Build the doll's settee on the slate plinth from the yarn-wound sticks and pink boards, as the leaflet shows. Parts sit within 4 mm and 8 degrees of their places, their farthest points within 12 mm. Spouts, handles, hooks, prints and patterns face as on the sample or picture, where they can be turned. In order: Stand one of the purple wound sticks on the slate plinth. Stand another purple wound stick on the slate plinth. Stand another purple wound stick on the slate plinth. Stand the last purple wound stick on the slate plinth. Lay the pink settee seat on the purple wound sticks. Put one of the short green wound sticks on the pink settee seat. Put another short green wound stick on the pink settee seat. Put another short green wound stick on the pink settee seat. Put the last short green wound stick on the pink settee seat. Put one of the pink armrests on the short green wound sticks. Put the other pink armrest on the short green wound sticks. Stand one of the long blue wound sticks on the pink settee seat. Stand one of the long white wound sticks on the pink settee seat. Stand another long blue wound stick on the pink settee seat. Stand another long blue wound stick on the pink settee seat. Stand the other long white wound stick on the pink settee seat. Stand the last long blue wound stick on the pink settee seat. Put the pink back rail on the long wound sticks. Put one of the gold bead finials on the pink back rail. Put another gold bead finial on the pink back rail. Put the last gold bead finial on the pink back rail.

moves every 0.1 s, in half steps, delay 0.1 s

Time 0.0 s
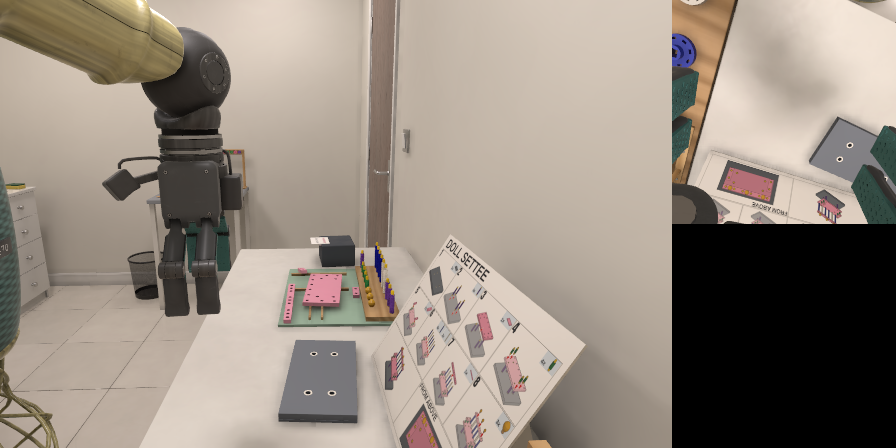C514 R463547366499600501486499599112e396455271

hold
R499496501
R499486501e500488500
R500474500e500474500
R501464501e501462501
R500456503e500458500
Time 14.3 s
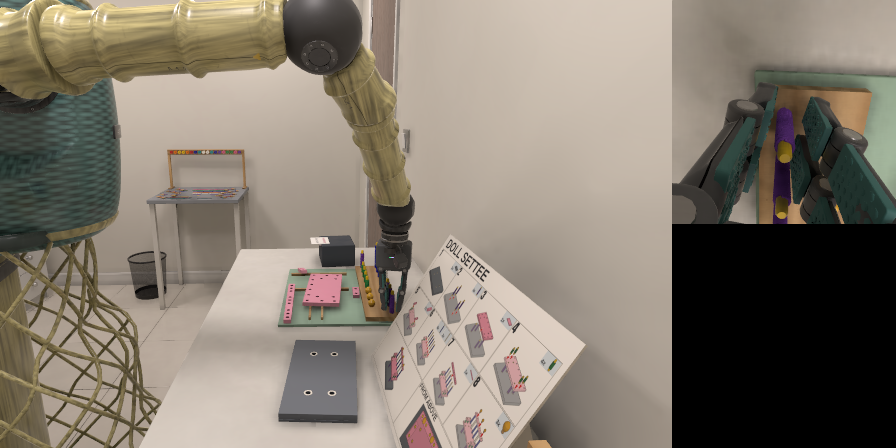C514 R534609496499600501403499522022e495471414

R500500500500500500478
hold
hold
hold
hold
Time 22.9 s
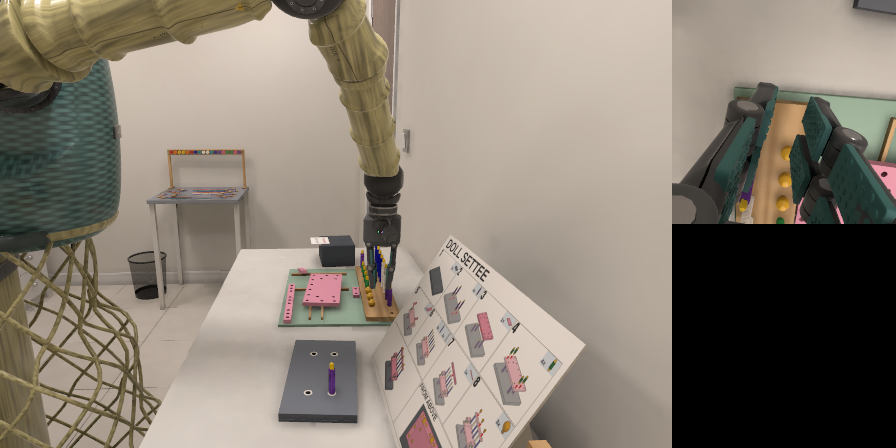C514 R527591489499600500402499519022e491456404

R531512573500504500500e513528566
R521516551500504500500
R511520526
R503512508
R500504500501500499500
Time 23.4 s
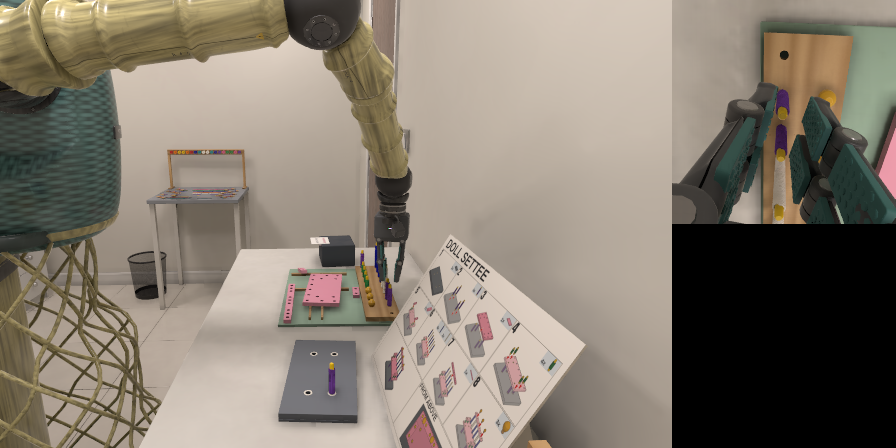C514 R534595506499600500403499523022e494463420

hold
hold
R500512500
R500528500
R499544499
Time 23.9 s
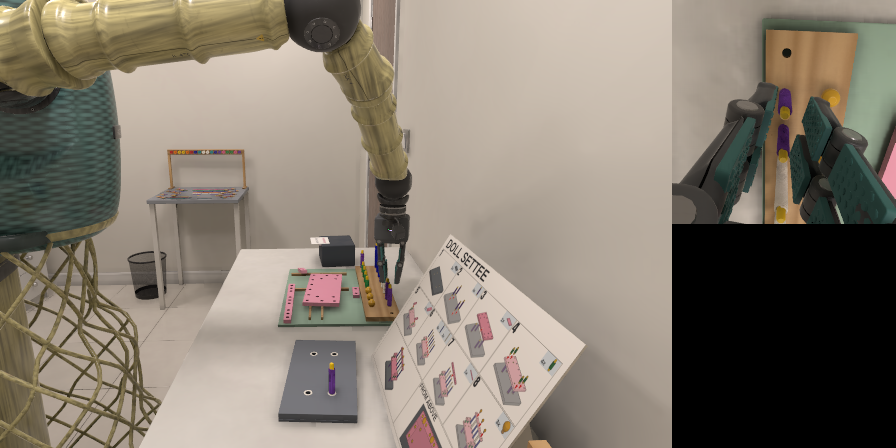C514 R534596506500600501403500523022e494463420

R500550500e505536510
R501542501e503532506
R499532501
R499520501
R499514501
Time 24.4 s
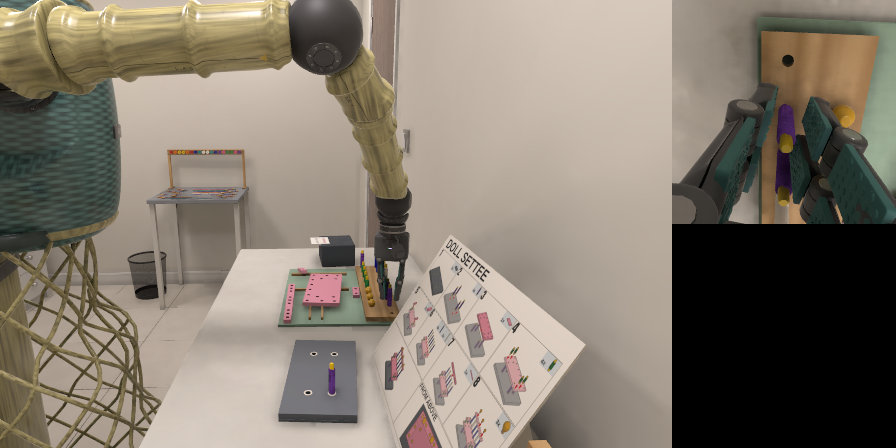C514 R534607506499600500403499523022e495471423

R500508500
hold
hold
R500498500500500500484
hold
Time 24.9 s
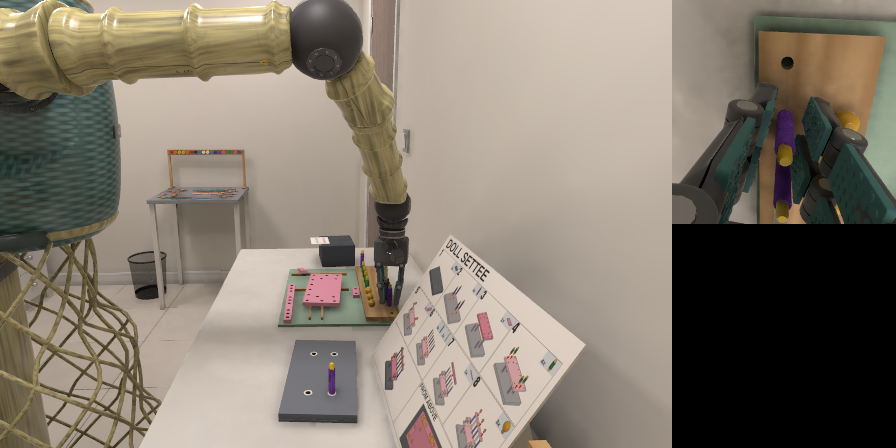C514 R534609506500600500403499523022e495472423

hold
hold
hold
hold
R499484501500500500497
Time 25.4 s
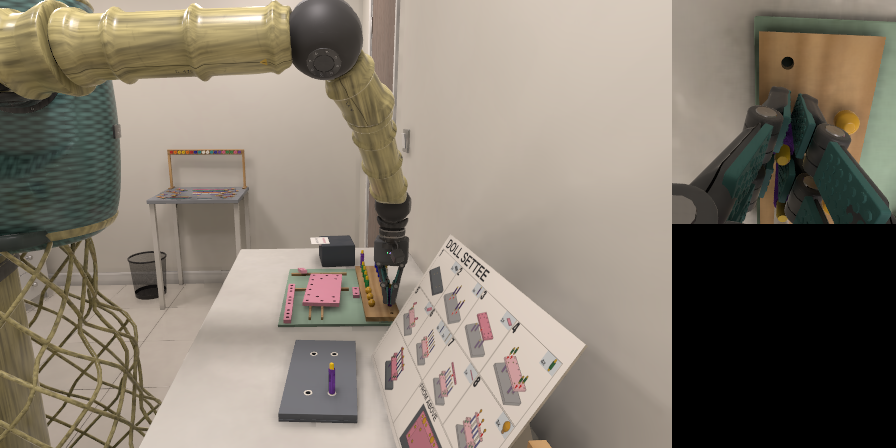C514 R534609506500600500403499523005e495472423

R499468499
R491460486e496470475
R481462470500498500500e494468459
R470472446500496500500e490464442
R459484426500494500500e488466433
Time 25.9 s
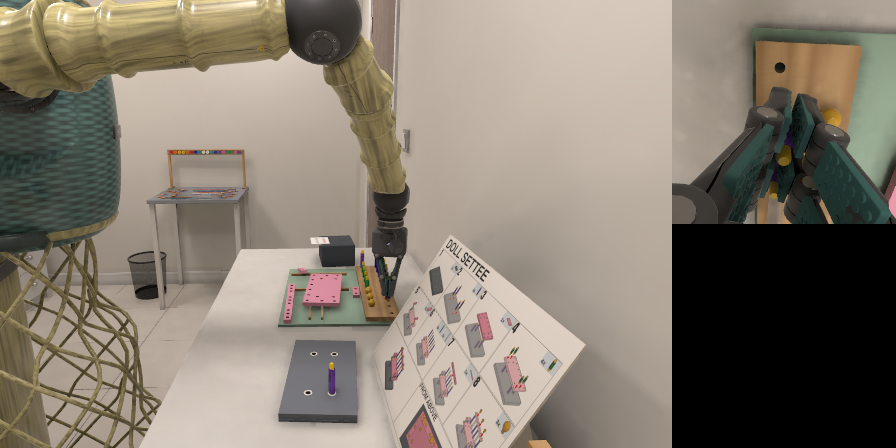C514 R532602503500600501402500522004e495466418

R452492413500494500500e485470424
R450492409499494501500e480468420
R449494408499494501500e479474425
R450494412499494501500e476476422
R449496411500494503500
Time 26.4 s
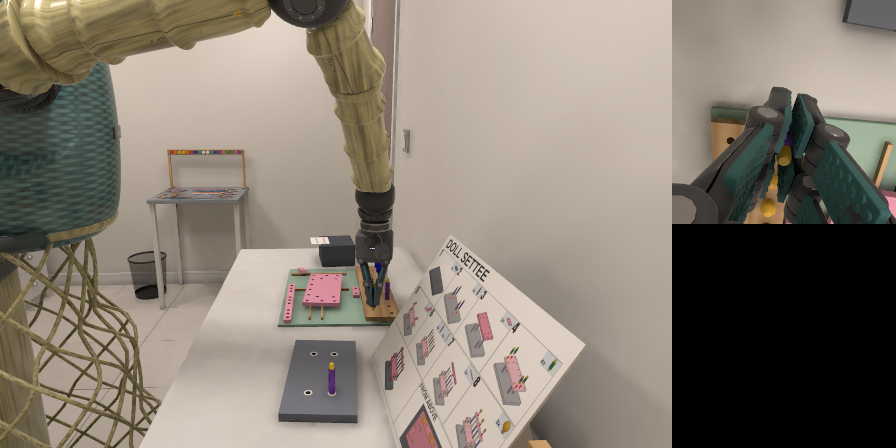C514 R521599480500600500401500517004e490457398

R450496409499494501500
R450494409500494500500e466480421
R450494412500494500500e462486417
R449494411499494501500e459488417
R450496409499494501500e456488420
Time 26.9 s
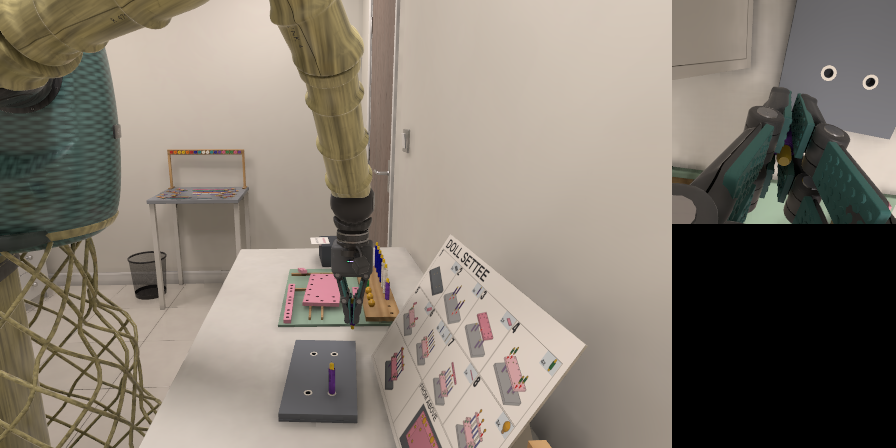C514 R508598455501600501401500511004e482452376

R452494410499494501500e452488419
R449496411499494501500e446494416
R450500412499494501500e445498421
R452510413499494501500e447504428
R461528430e460516443
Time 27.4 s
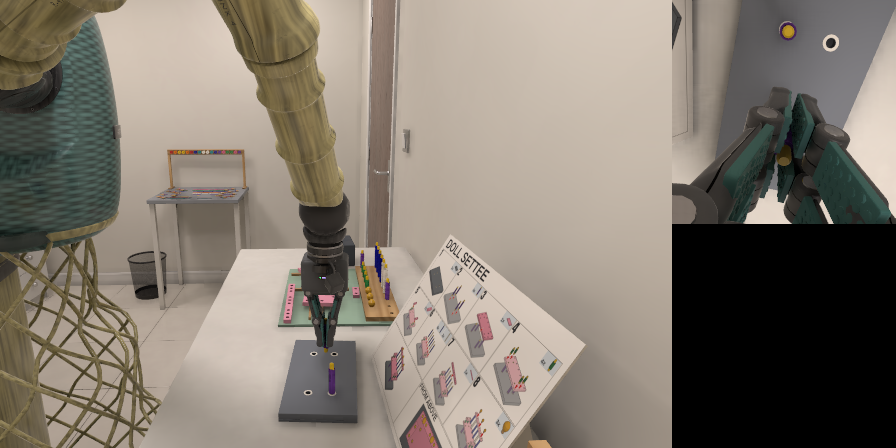C514 R495597431500600501400500506004e468450353

R470542449500496500500
R484544472
R495532490
R500516500497500500500
hold
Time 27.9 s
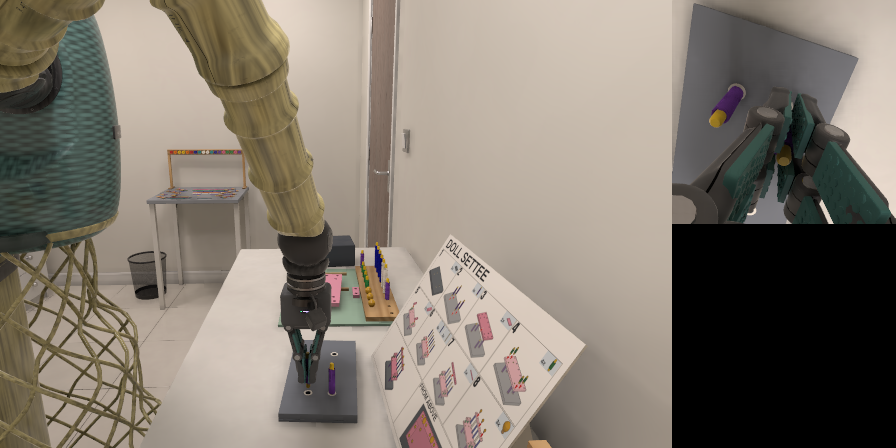C514 R489606418500600501400500502004e464455345

hold
hold
hold
hold
R500500503
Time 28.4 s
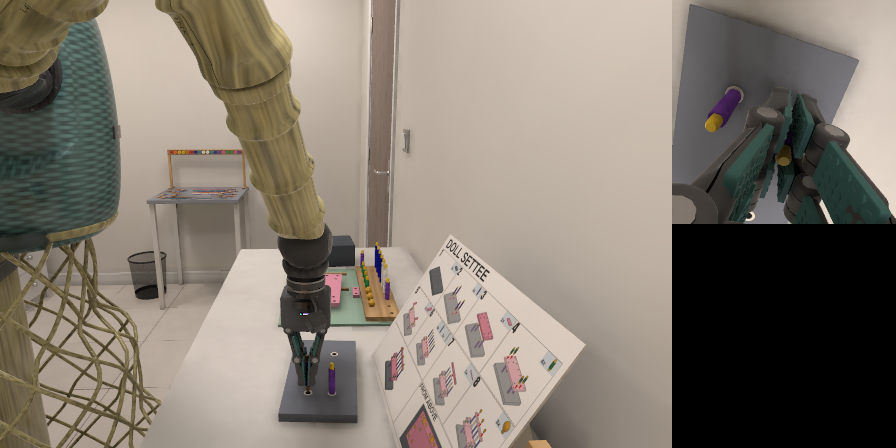C514 R488607418500600500400500503004e464455346

R500498503
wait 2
R499500501
hold
R499502501
R499506501
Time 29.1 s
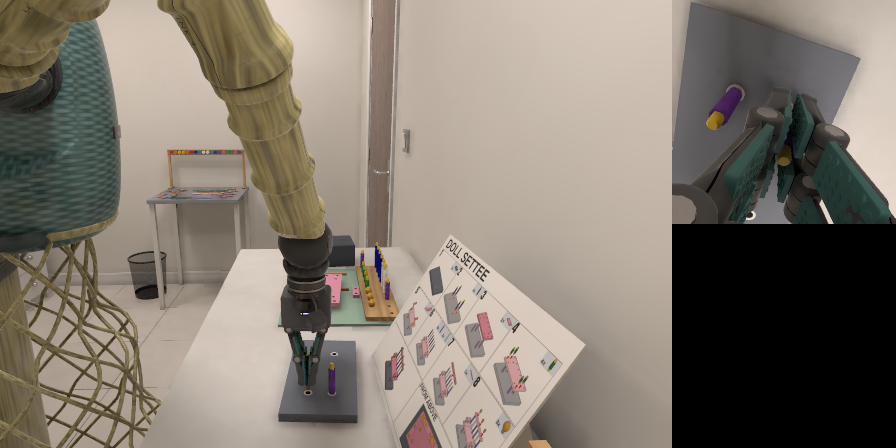C514 R489607419500600500400500503004e465455346

R500508500
R500508500
R500506500
R499506501
R499506501
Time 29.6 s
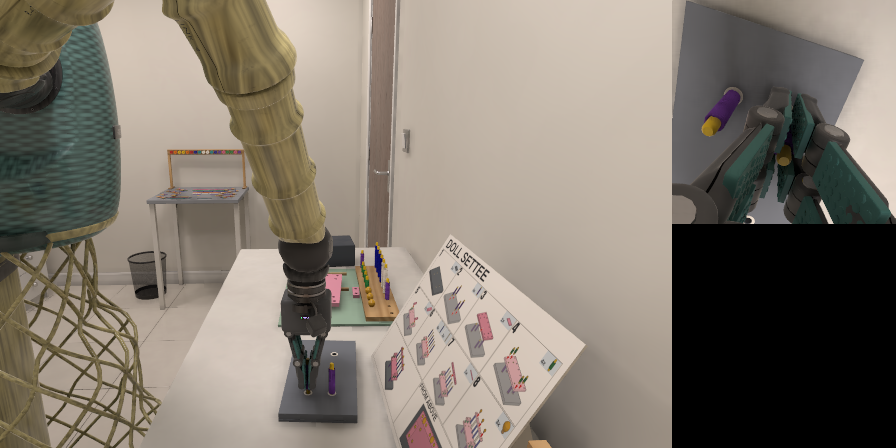C514 R489609419500600500400500503004e466456347

R499508501
R499510501
R499510501
R499508501
R499510501
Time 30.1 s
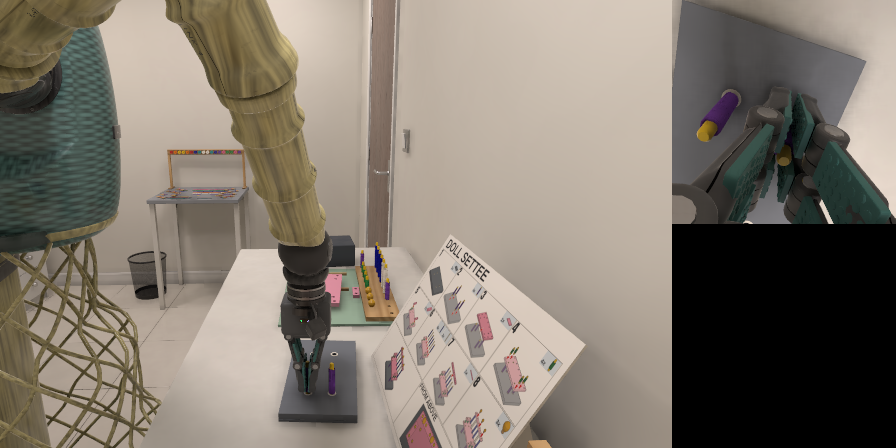C514 R489610419500600500400500503004e466457348

R499510501
R499510501
hold
R499512501
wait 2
R499506501501500501516
R499500501
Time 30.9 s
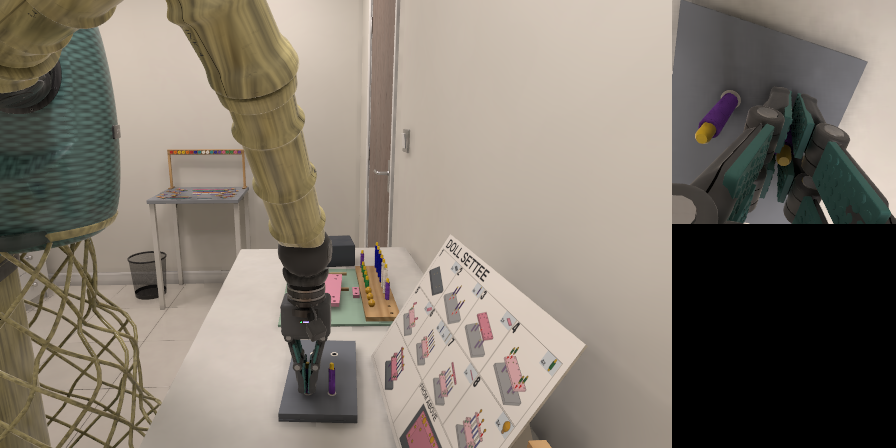C514 R488610419500600500400500503004e467457348

hold
hold
R499496501
Re495504493
hold
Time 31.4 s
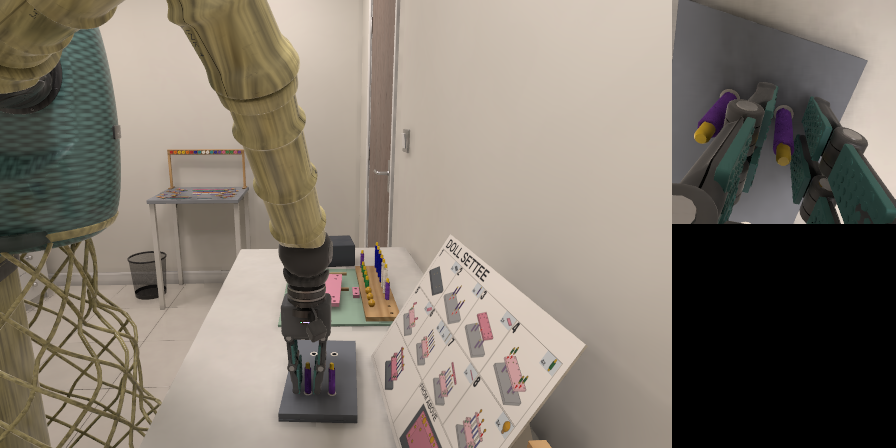C514 R488610419499600500400499503022e467457348

hold
R500484500
R499464501
R500442503
R502426507e471460479
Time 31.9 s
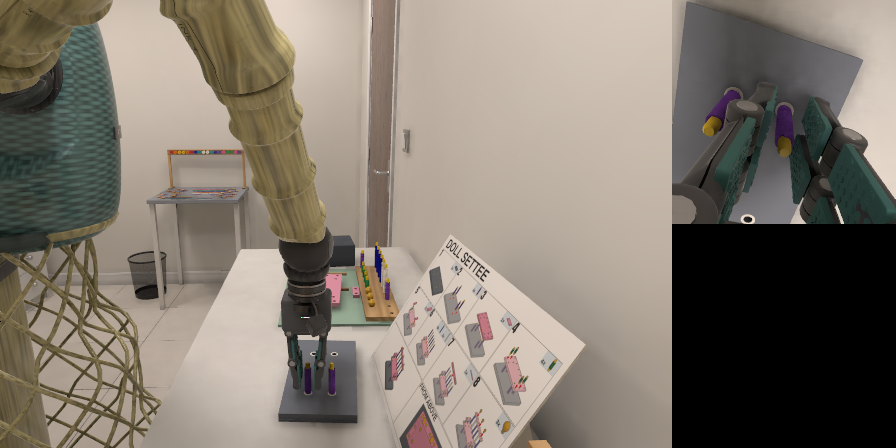C514 R489607419500600500400499503022e464456346

R511426526499502499500e483460492
R524436548500504500500
R533456571499504501500
R543472587499506501500
R544486594500506500500e558494582
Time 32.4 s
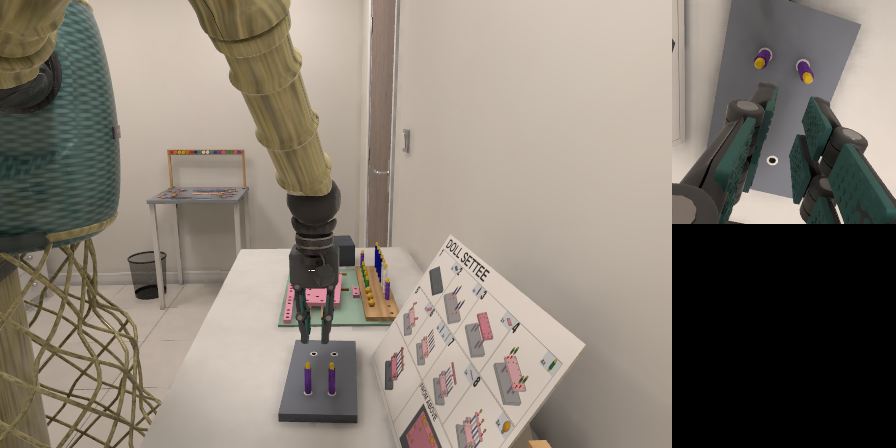C514 R493590428500600500400500505022e464445349

R544492594500506500500e554502578
R544496591500506500500e551504581
R546496593501506499500e547504583
R546496595501504499500e542506579
R544496594501504499500e539510579
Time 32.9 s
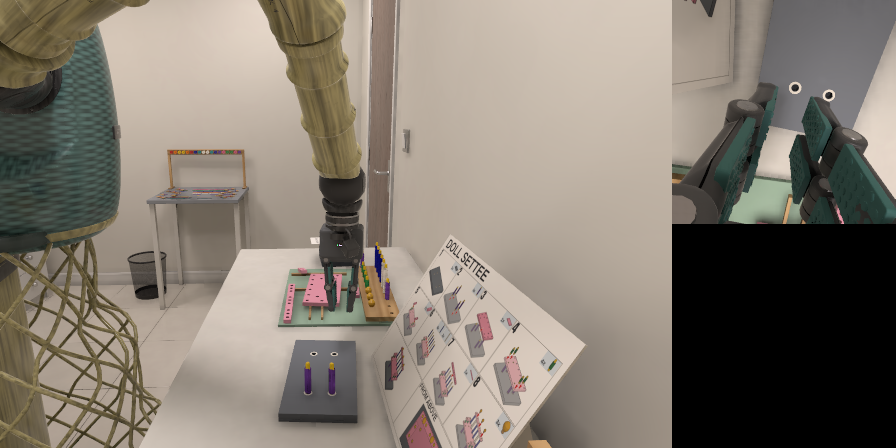C514 R505587453500600500401500510022e478445372

R546496593501506499500e535510580
R546498593501506499500e532512580
R544496594500506500500e529516578
R544496594500506500500
R544496594501506499500
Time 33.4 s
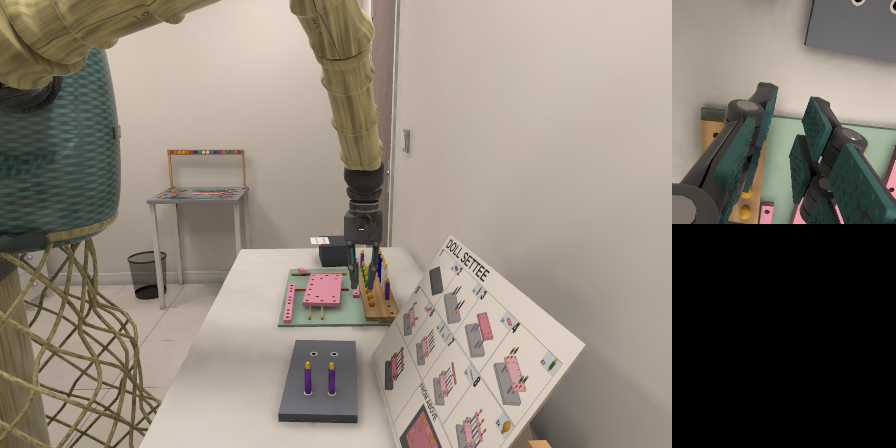C514 R516587479499600500401499515022e487448394

R546496593501504499500e521520575
R546496593501504499500e518524573
R544498591501506499500e515524576
R541502586501506499500e512526573
R535506575501504499500e510528563
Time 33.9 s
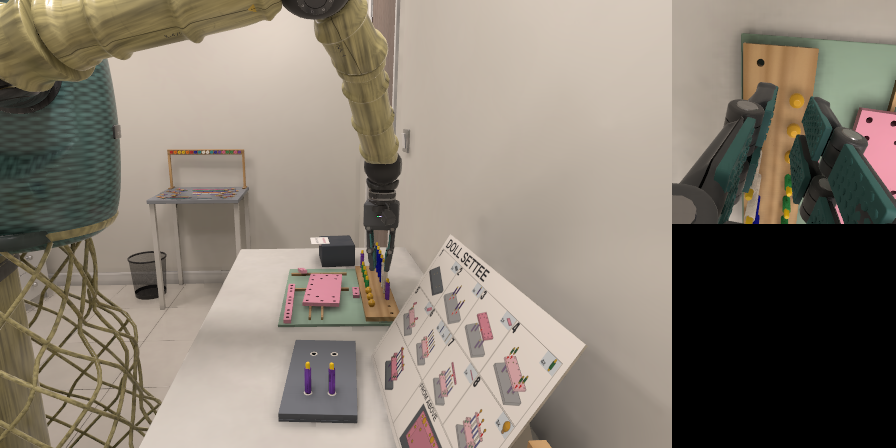C514 R528586504499600500402499520022e492454416

R525512550e508528545
R514516526501502499500
R505514510
hold
hold
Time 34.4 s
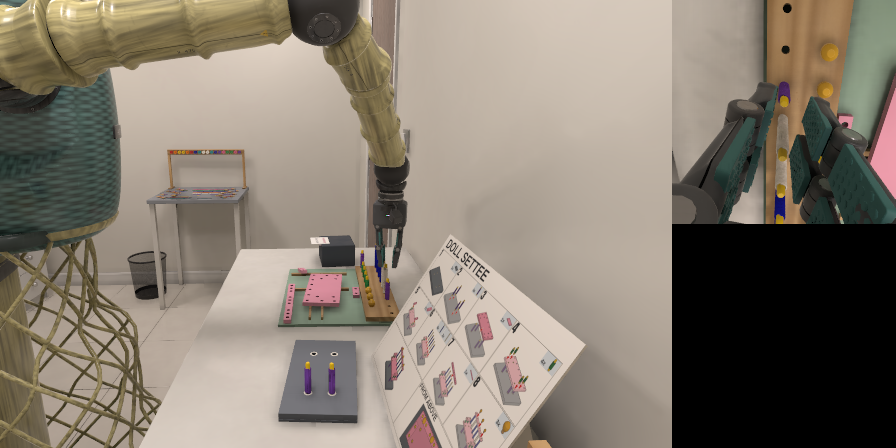C514 R534589516499600501403499523022e494460427

R499498499
hold
hold
R500500497
hold
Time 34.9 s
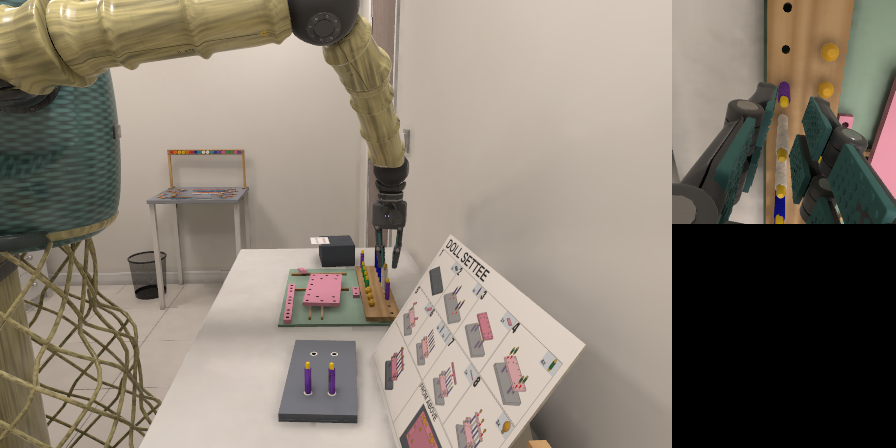C514 R533589516500600501403499523022e494460427

hold
hold
R499516501
R499536501
R499562499
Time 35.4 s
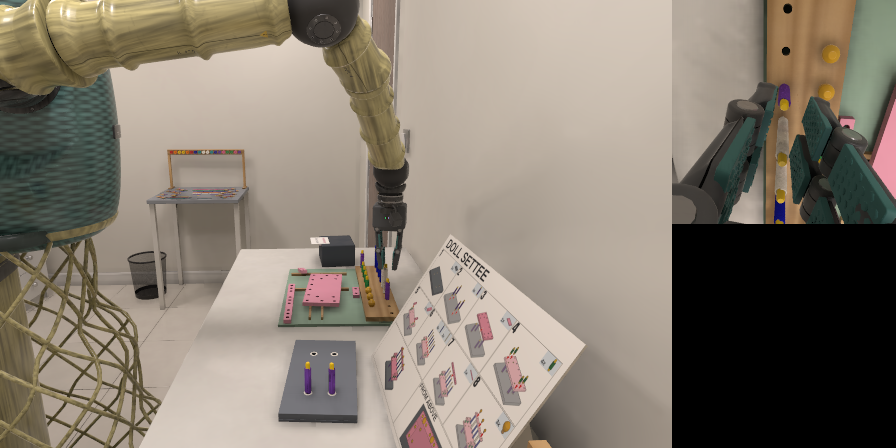C514 R533591516499600501403499523022e494460427

R500574500e507552517
R500568500e505550512
R500548500e503536511
R500530500e502520513
R497520500e502516507
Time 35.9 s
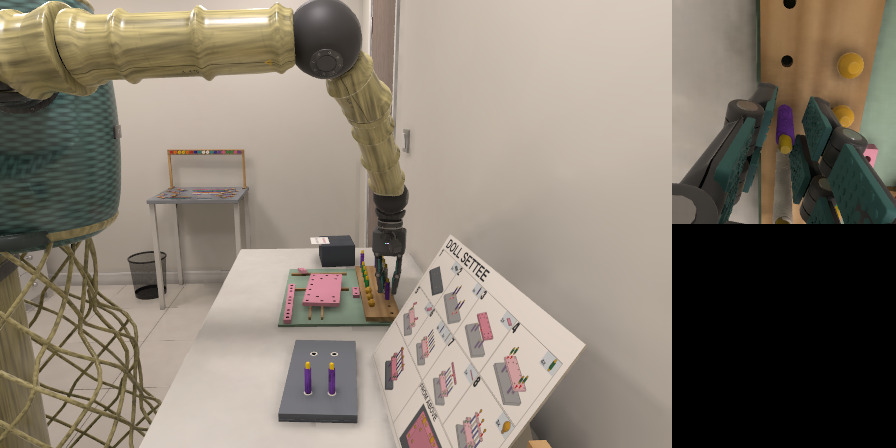C514 R534607516499600501403499523022e495471431

R500510500
hold
hold
R499498501500500500484
hold
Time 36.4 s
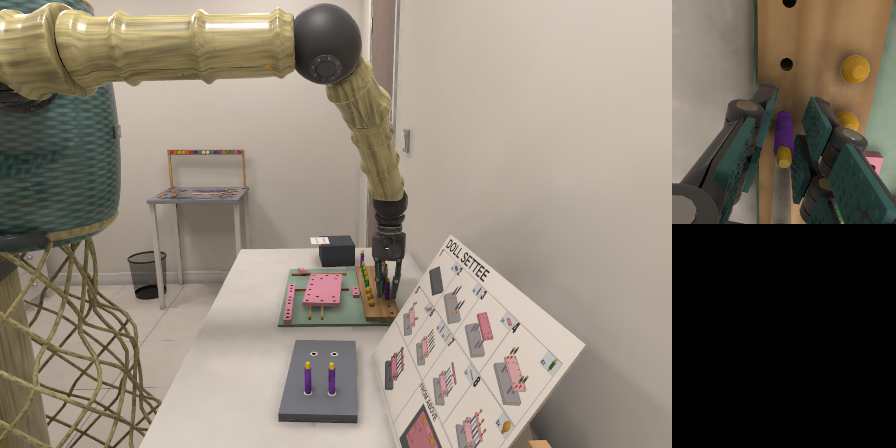C514 R533609516500600501403499523022e495473432

hold
hold
hold
R499500499499500499497
hold
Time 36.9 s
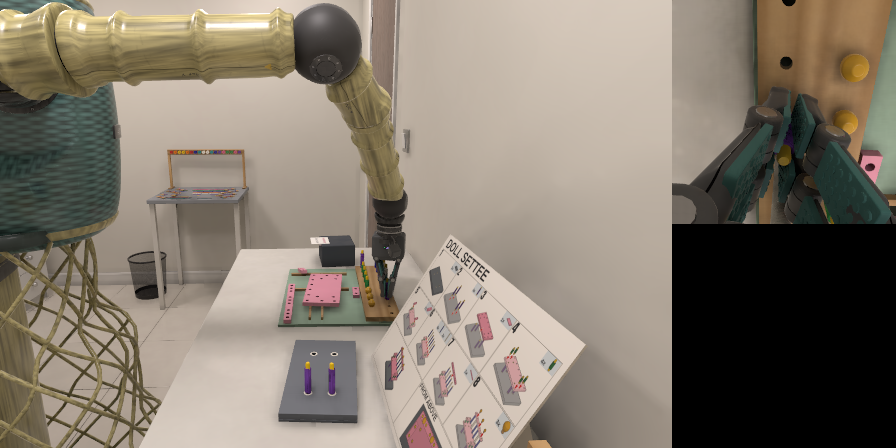C514 R533609516500600501403499523005e495473432

hold
hold
R500484500
R499470499
R494460489
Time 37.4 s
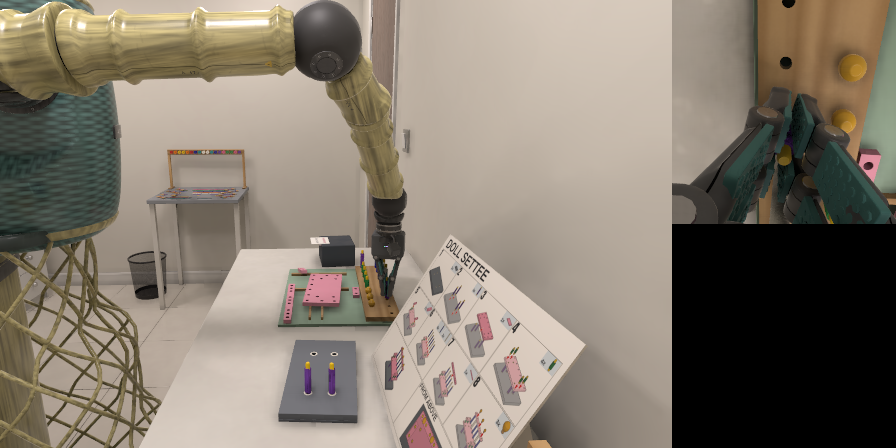C514 R533607516500600501403500523004e495472432

R483464474499498501500
R472472450500494500500e496468448
R461484430501492501500e494470430
R456492414501492501500e490470424
R453496412499494501500e488470427
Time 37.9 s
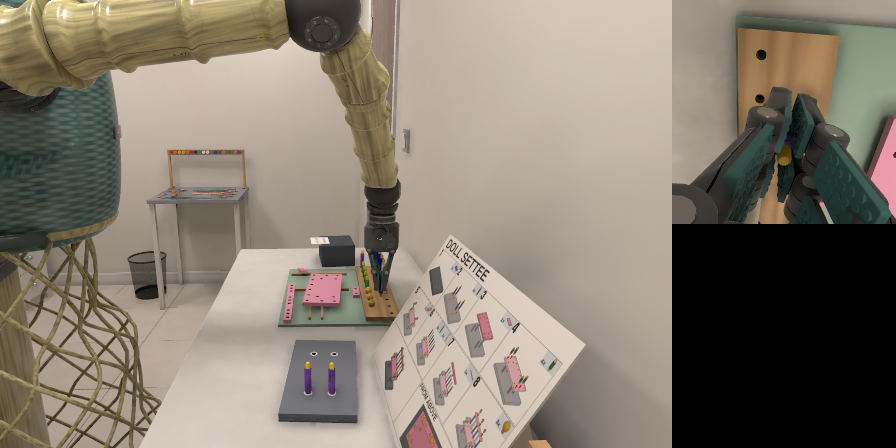C514 R527600503500600501402500519004e494463421

R452498413499494501500e486474428
R452498413499492501500e483474426
R452496410499492501500e481476426
R450498412499492501500e479478427
R453496412500492500500e476478428
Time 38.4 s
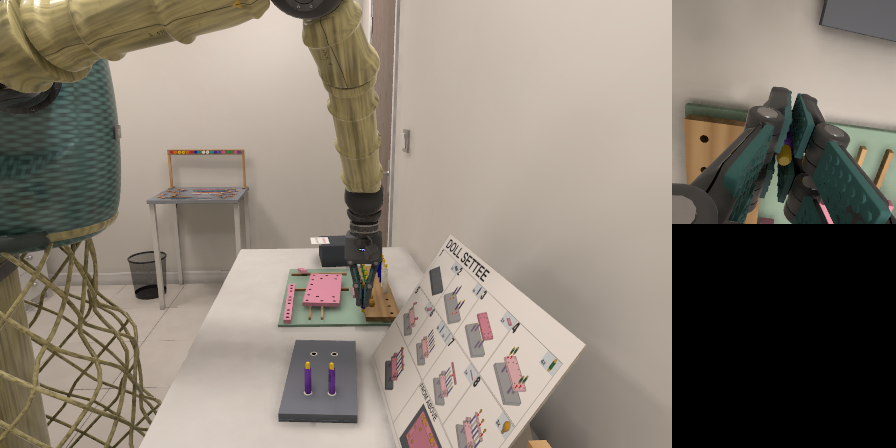C514 R515599479500600501401500512004e491455401

R452498413499492501500e474480428
R452500413499492501500e472488429
R452504416499494501500e471490428
R461516430500494500500
R470530446499494501500
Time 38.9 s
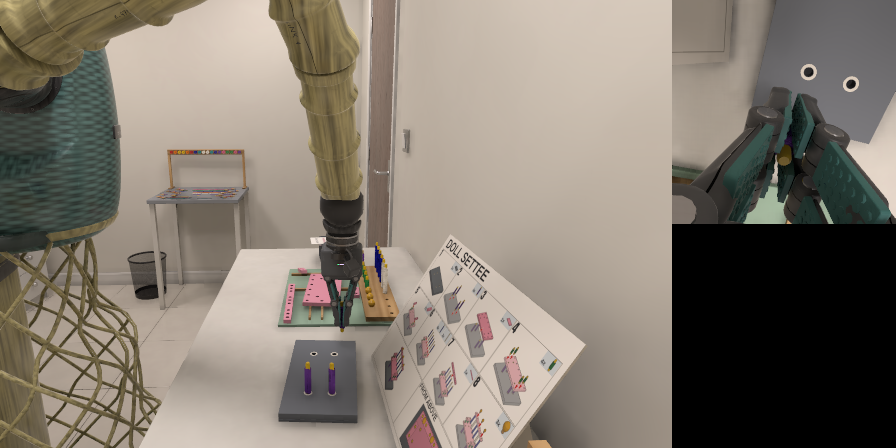C514 R502600456500600501400500505004e484451381

R484534472499496501500
R495530490
R499516499
R499504501
hold
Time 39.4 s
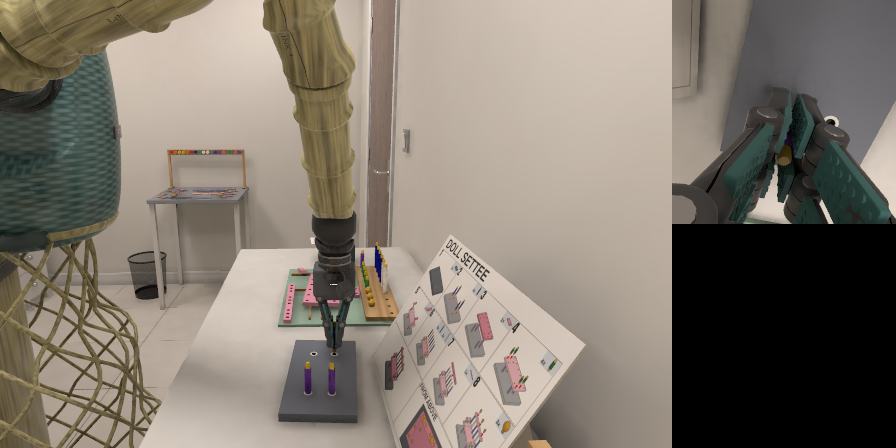C514 R500607450500600500400500503004e483454377

hold
hold
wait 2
R500498503
hold
hold
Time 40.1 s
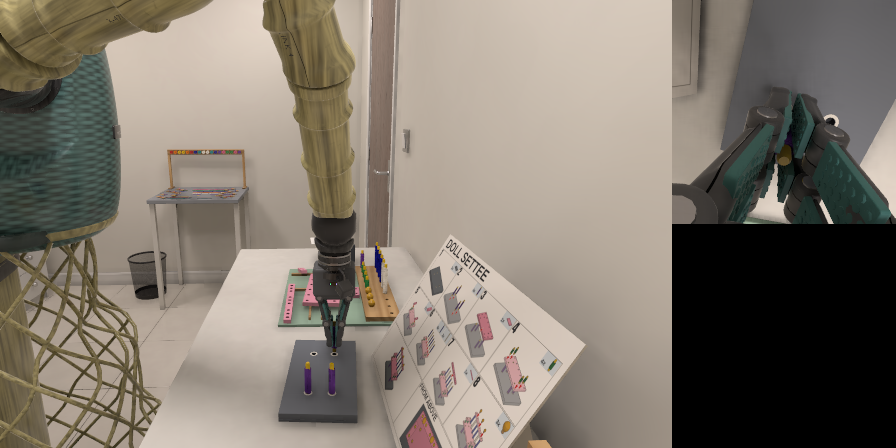C514 R500607450500600500400500503004e483454378

hold
R499502501
R499506501
R501508501
R501508501
R500508500
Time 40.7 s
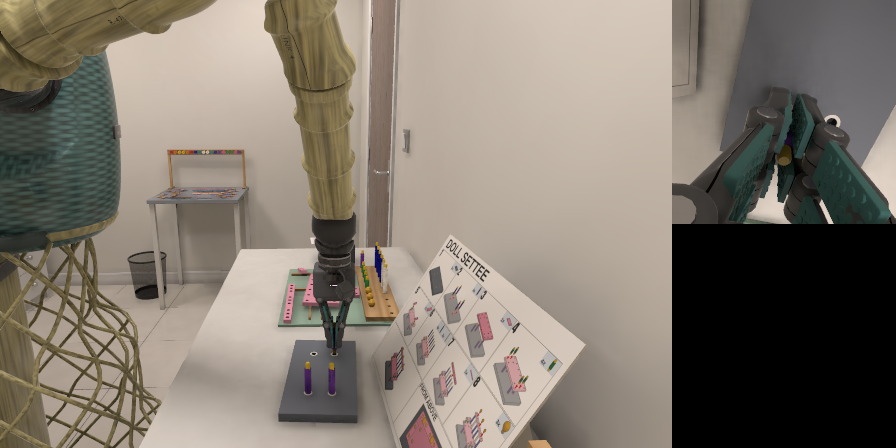C514 R500608451500600500400500503004e483455378

R497508500
R499508501
R500508500e501510499
R500510500e501512499
R500510500e501510499
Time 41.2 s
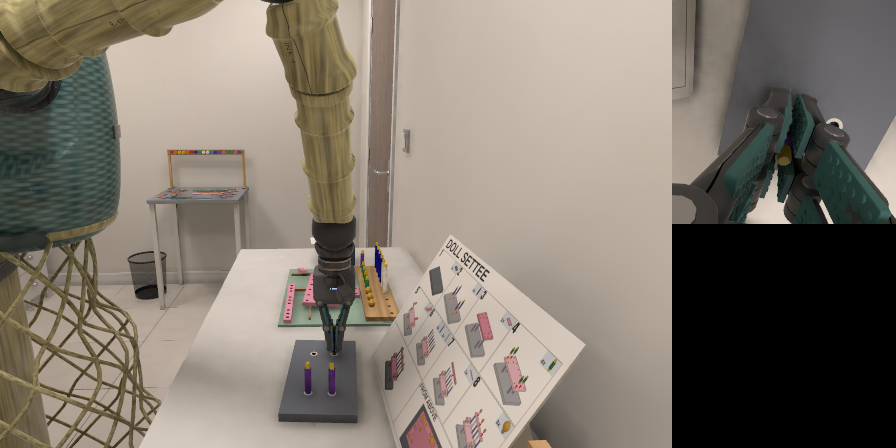C514 R500609450500600500400500503004e484456379

R500510500
R501510501
R501512501
hold
R500512500
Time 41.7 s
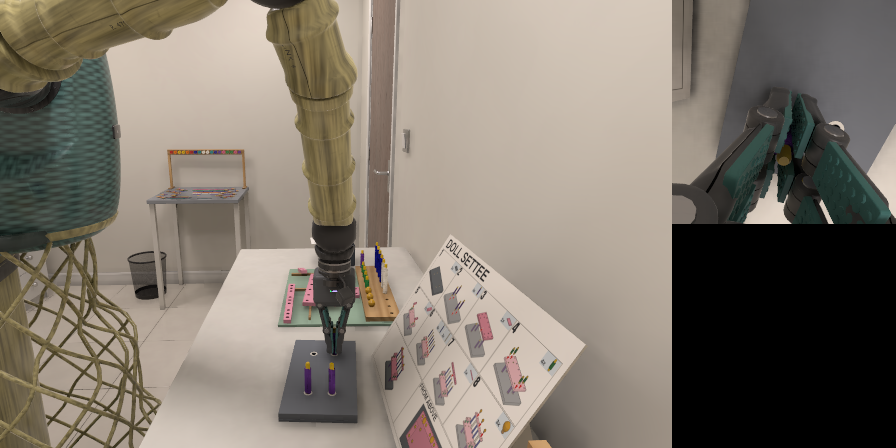C514 R500610450500600500400500503004e484457379

hold
hold
R500506500500500500516
R500500500
hold
R500494503
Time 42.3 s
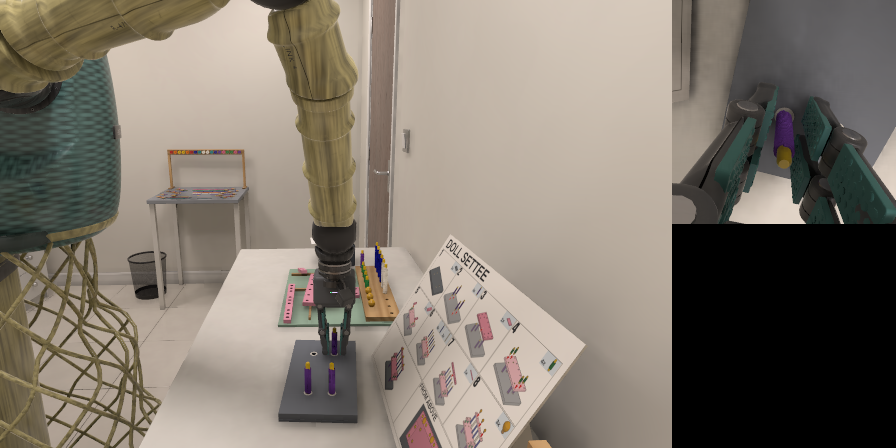C514 R500611450500600500400500503022e484457379

R499496501
hold
hold
hold
hold
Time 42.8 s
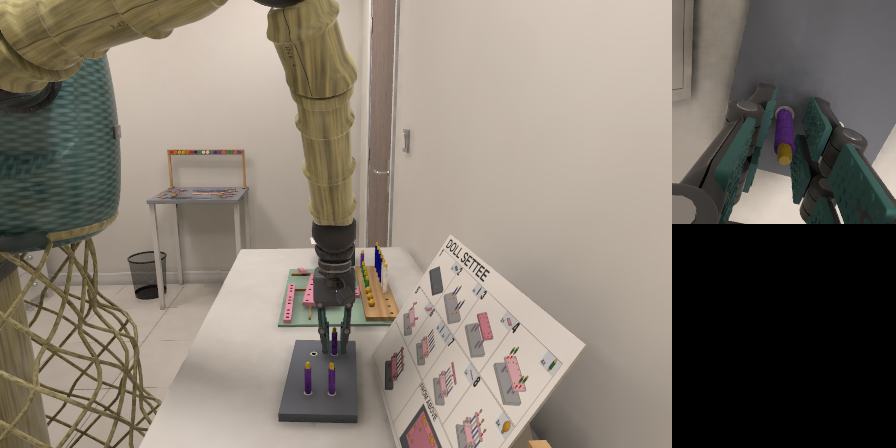C514 R500610450500600500400500503022e484457379

R499482501
R500464503
R500442506e484464482
R501430514e482460484
R508434542500502500500e495462512
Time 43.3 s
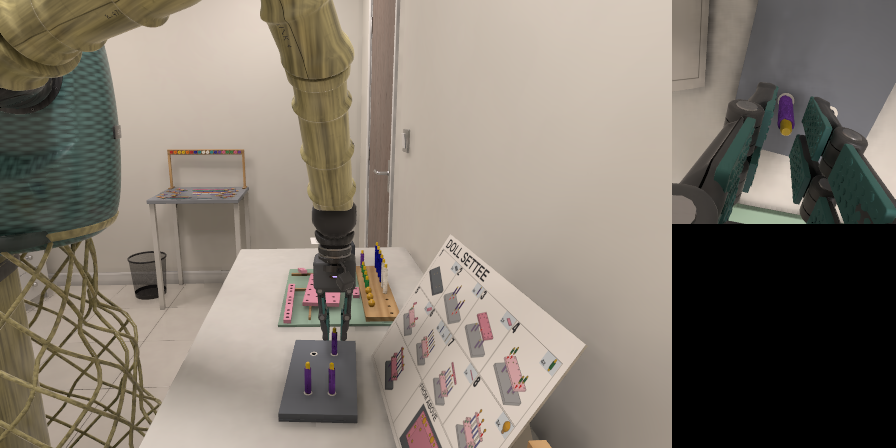C514 R500601451500600500400500503022e482452377

R512450573500504500500e512474546
R518470594499506501500e525488568
R519482604e530498581
R520490607500504500500e530506586
R518494605501506499500e527510586
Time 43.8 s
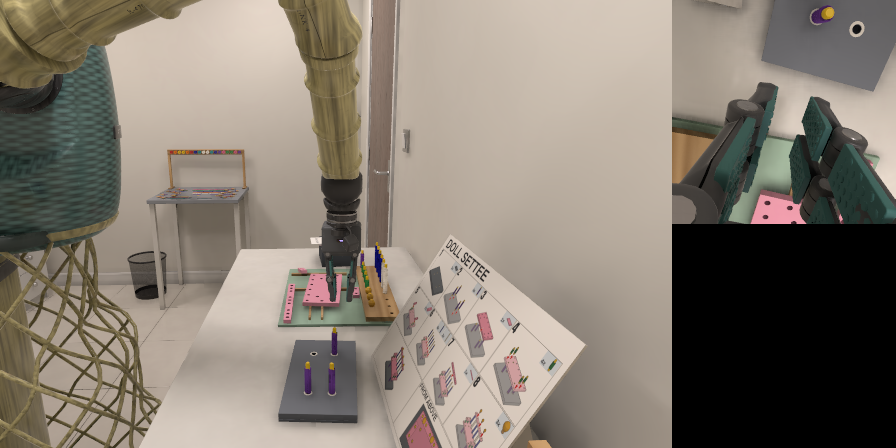C514 R504591473499600500400499506022e485446389

R518494605501506499500e524510587
R520494607500504500500e521514584
R520494607500504500500e518518584
R520494607501506499500e514516583
R518494605501506499500e511516583
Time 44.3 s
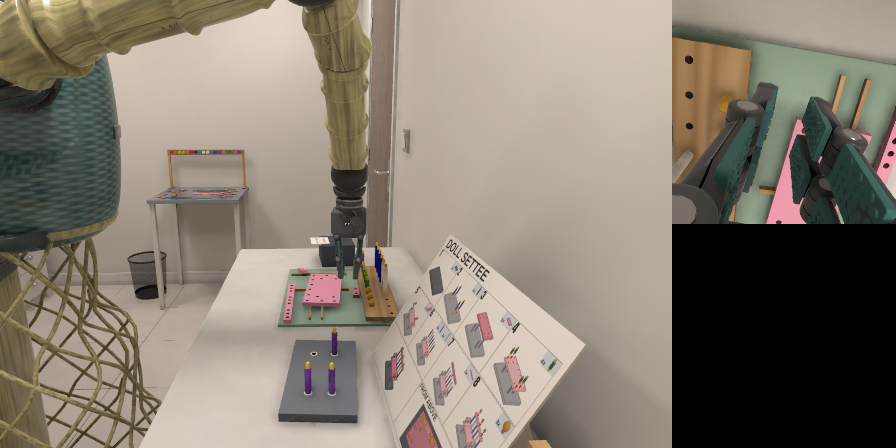C514 R508589502499600500401499511022e491449413

R518494605501504499500e508518583
R520492607501504499500e506520583
R520494607500504500500e503524583
R521494605500506500500e500524584
R518494605501506499500e497524584
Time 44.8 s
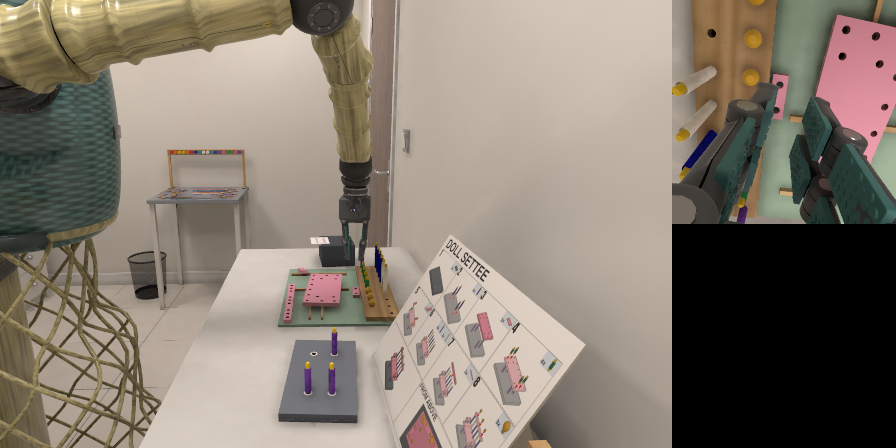C514 R513588531499600500401499515022e493455436

R518494605501504499500e494526581
R520494607501504499500e492532584
R521494605501506499500e489534581
R518494605
R518498597501504499500
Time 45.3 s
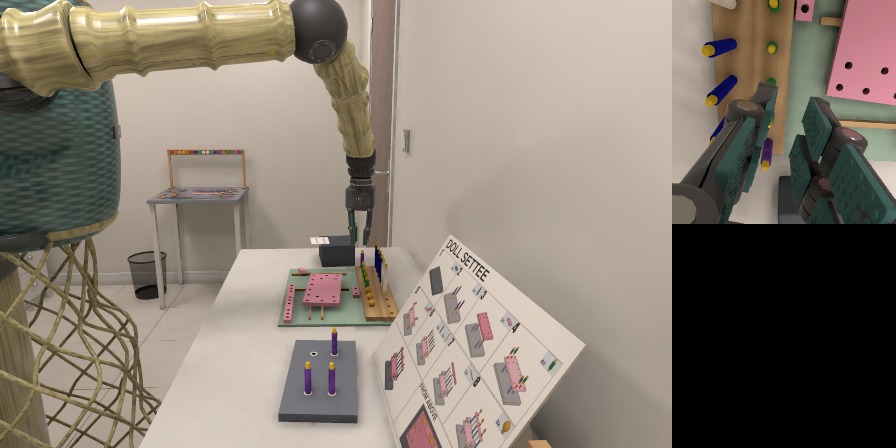C514 R517586559499600500402499520022e491463458

R516502587501504499500
R511512559e486534552
R506518532501502499500e493532529
R505514510
hold
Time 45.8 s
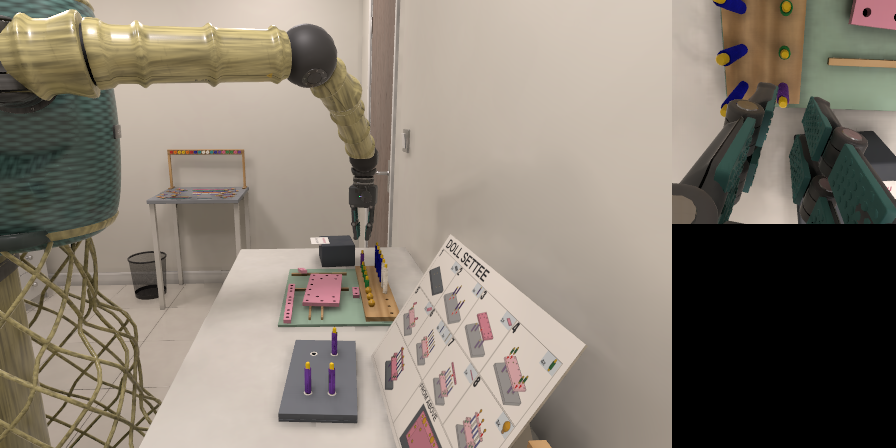C514 R520589576499600500403498523022e486472475

hold
R497500500
hold
hold
R500500497
